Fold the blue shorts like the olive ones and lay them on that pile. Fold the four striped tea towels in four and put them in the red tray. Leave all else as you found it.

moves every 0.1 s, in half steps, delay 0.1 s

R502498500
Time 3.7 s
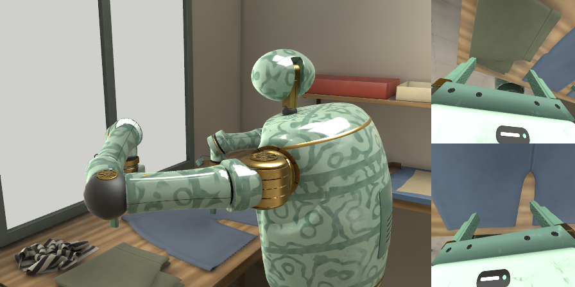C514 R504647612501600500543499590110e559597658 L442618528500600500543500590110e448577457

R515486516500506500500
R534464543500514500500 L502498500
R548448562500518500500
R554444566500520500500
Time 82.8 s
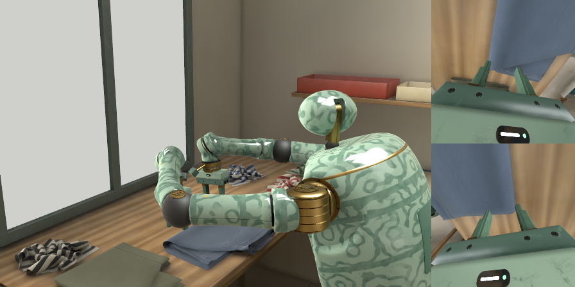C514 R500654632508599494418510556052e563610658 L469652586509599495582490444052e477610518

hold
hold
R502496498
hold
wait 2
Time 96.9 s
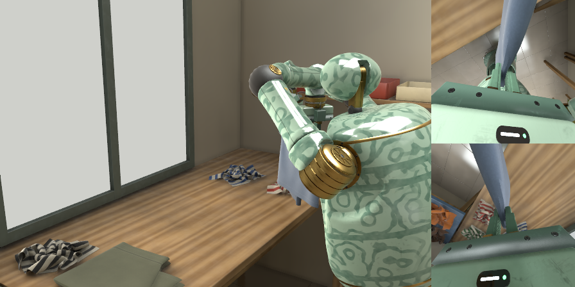C514 R566595665500600501404500473012e633563677 L581594613500600500596500527010e534535558

R500498498 B505504510
B507506514
B510507518
B513509522
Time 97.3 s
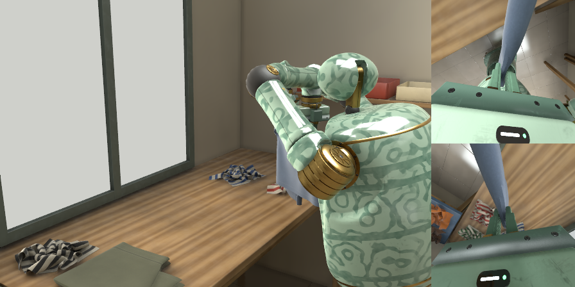C514 R561595663500600501404500471012e627563677 L576594612500600500595500530010e531535555

B515511527
B517512531
B518513534
B520515536
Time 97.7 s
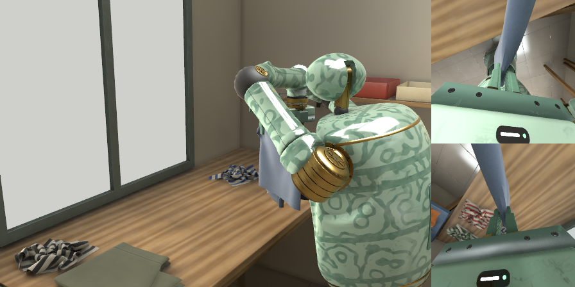C514 R544595658500600501407500463012e609563677 L563594608500600500593500537010e522535548

B521516539
B523517542
B524518544
B525519545
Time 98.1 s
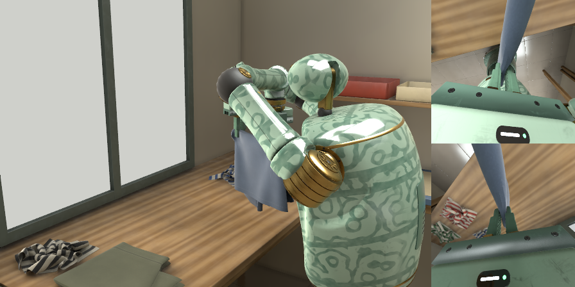C514 R519595648500600501412500453011e582563674 L544594601500600500588500547010e510535536

B525519546
B525519547
B525519547
B525519546
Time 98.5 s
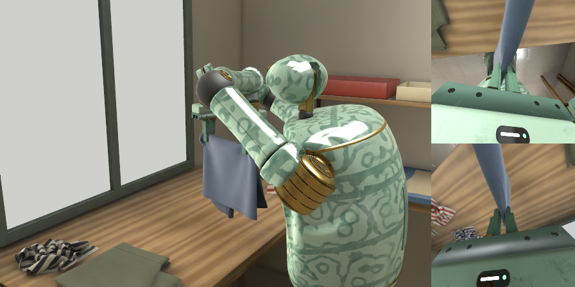C514 R491595632500600501419500442011e550563667 L523594589500600500581500559010e498535520

B525519546
B525519545
B523518543
B522517541
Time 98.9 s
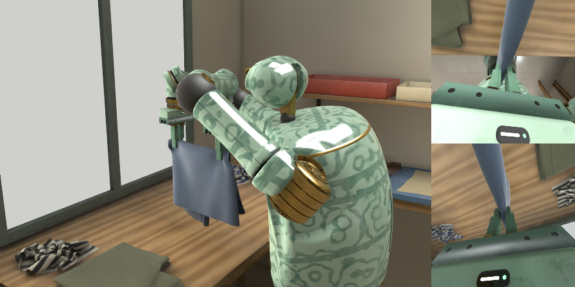C514 R466595613500600501428501431011e520563655 L503594574500600500572500569009e488535503

B521515538
B519514535
B517513532
L504498500500500500495 B516511529
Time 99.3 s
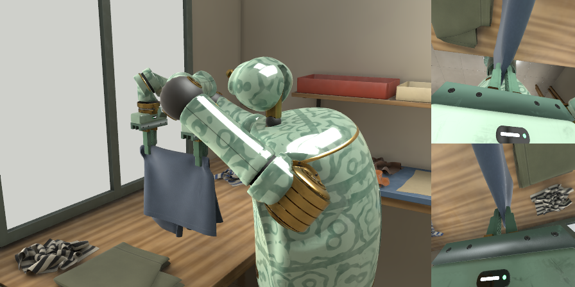C514 R447595594500600501436501423010e495563642 L488594559500600500564500577009e481535487

B514510525
B512508521
B509507516
B507505512
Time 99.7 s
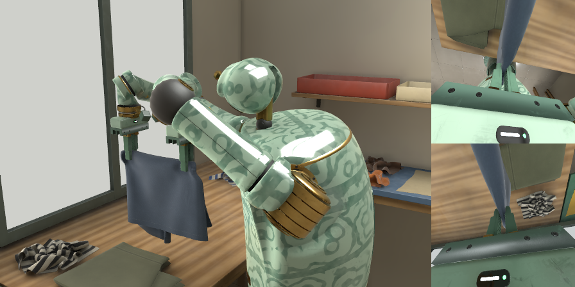C514 R436595580500600501442501419010e480563632 L479594549500600500558500581007e478535476

B504503508
hold
hold
hold
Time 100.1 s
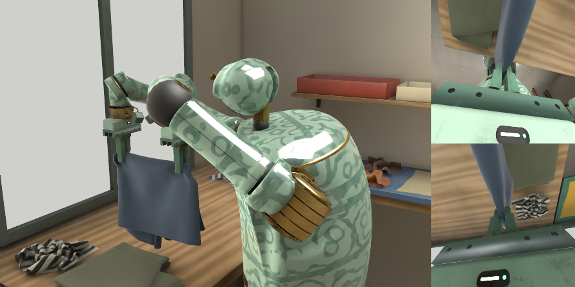C514 R432595575500600501444501417010e475563628 L476594545500600500556500583007e477535473

L502498498
hold
hold
hold
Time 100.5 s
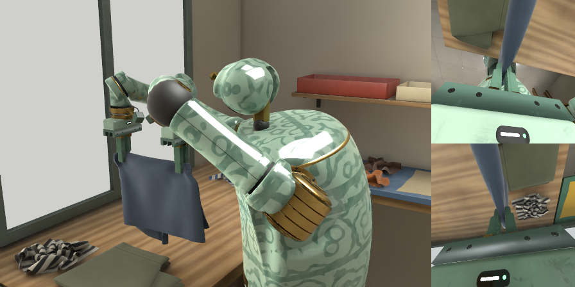C514 R432595576500600501444500417010e476563628 L477594545500600500556500583007e477535473

hold
hold
hold
hold
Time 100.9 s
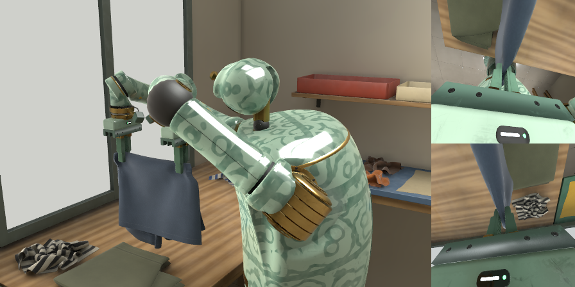C514 R432595576500600501444500417010e476563628 L477594545500600500556500583007e477535473

hold
hold
hold
hold
